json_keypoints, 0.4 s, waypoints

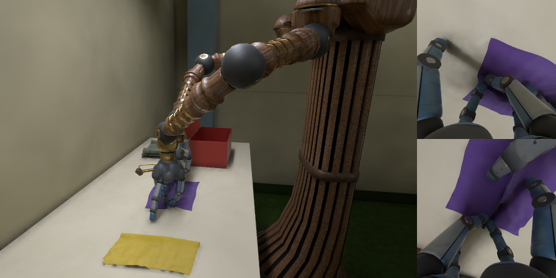R 606 167 29, 0 0 -100, 96 -26 0, 0, tips 0 -8 180, 115 0 177, -1 10 179, -116 0 177. L 600 369 19, 0 0 -100, 96 -28 0, 0, tips 0 9 180, 116 0 177, 0 -10 179, -115 0 177. Base. Camera 373 1265 534, 8 -96 -27, -100 -9 2
{"right": {"points": [605.8, 167.3, 148.8, 596.2, 169.8, 28.8, 615.5, 164.5, 28.8], "thumb": [0.0, -8.3, 180.1], "index": [115.3, -0.1, 177.1], "middle": [-0.5, 10.5, 179.4], "ring": [-115.7, 0.1, 177.2]}, "left": {"points": [600.1, 368.7, 139.1, 609.6, 366.0, 19.1, 590.4, 371.6, 19.1], "thumb": [0.0, 8.5, 179.6], "index": [115.9, 0.1, 176.9], "middle": [-0.2, -10.1, 179.2], "ring": [-115.5, 0.0, 177.3]}, "base": [0.0, 0.0, 0.000]}

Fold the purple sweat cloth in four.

{"right": {"points": [606.3, 167.8, 158.2, 596.4, 170.4, 38.2, 616.2, 165.0, 38.2], "thumb": [0.0, 16.1, 163.6], "index": [114.9, -0.1, 177.3], "middle": [-0.4, -22.4, 155.9], "ring": [-115.6, 0.1, 177.3]}, "left": {"points": [600.2, 368.6, 152.0, 609.6, 365.9, 32.0, 590.4, 371.5, 32.0], "thumb": [0.0, -14.7, 164.5], "index": [115.8, 0.1, 177.0], "middle": [-0.2, 21.6, 156.2], "ring": [-115.1, 0.0, 177.5]}}
